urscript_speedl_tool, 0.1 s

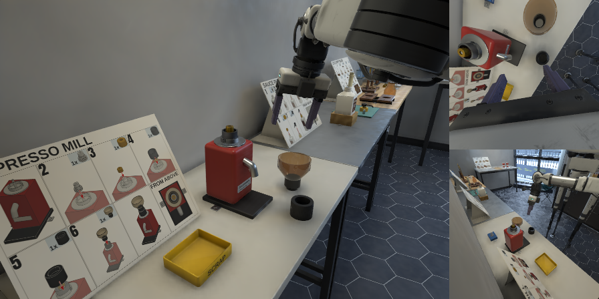R 164 211 694, -15 98 13, 99 15 2, 77. Camera 471, 0 38 93, 100 1 0

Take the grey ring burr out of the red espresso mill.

speedl(in_tool([0.054, -0.150, -0.008, -0.12, -0.09, 0.68]), a=5)
rq_move(78)
